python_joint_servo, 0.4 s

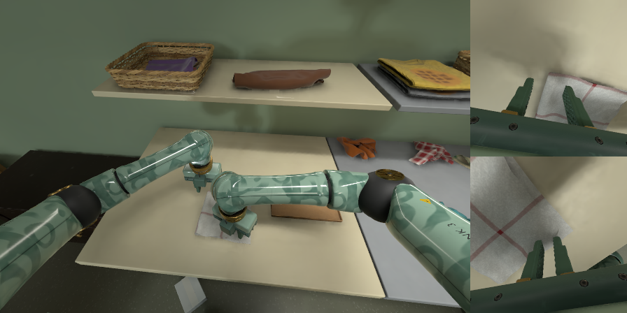R joints 72 5 -99 93 100 -104 150, 356 24 856, -3 -8 -100, -44 -89 9, 16. L joints 55 25 -61 86 91 -115 -92, 491 144 863, 0 -1 -100, 0 -100 1, 47. Torso joints 368. Base. Head 6 46. Camera 136 8 1406, 69 7 -72, 10 -99 0
right.servo_j([1.260, 0.092, -1.722, 1.619, 1.746, -1.808, 2.616])
right.gripper.move(0.016)
left.servo_j([0.954, 0.438, -1.067, 1.499, 1.595, -2.010, -1.609])
left.gripper.move(0.047)
torso.move(0.368)
base.move(0.000, 0.000, 0.000)
head.move(0.101, 0.800)

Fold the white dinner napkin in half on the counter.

right.servo_j([1.264, 0.128, -1.727, 1.661, 1.744, -1.789, 2.717])
right.gripper.move(0.032)
